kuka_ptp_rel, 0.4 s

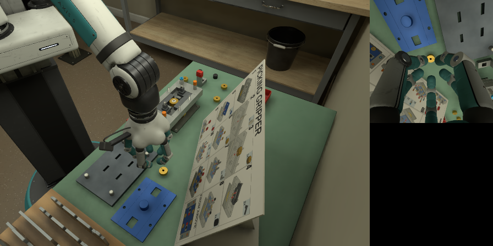R joints -22 43 94 0 42 -107, 594 221 104, 1 1 -100, -64 77 0, 31, tips 0 -24 147, 23 -7 147, 14 19 146, -14 19 147, -22 -7 146. Torso joints 775. Base. Camera 961 76 636, -56 38 -73, 58 82 -2

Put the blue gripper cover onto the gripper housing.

PTP_REL {A1 6.96, A2 7.72, A3 -8.57, A4 0.49, A5 1.58, A6 -7.38}
GRIP(31.4)
